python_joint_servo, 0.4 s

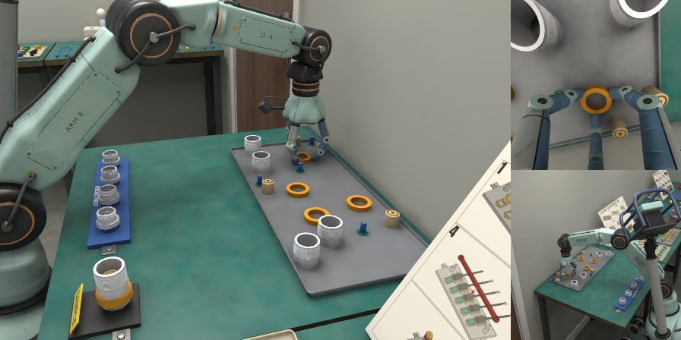R joints -15 26 67 -4 74 -27, 577 144 20, 0 1 -100, 74 67 0, 43, tips 0 -29 147, 26 15 147, -25 14 147. Torso joints 23. Base. Camera 237 -691 444, 23 86 -46, 97 -26 0
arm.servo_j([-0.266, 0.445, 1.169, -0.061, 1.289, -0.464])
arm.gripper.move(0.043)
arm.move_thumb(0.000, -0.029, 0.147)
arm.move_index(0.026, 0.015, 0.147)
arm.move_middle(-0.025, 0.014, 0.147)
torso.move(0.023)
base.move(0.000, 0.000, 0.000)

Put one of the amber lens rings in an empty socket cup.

arm.servo_j([-0.267, 0.441, 1.164, -0.061, 1.299, -0.464])
arm.gripper.move(0.025)
arm.move_thumb(0.000, -0.018, 0.143)
arm.move_index(0.012, 0.007, 0.141)
arm.move_middle(-0.010, 0.006, 0.141)
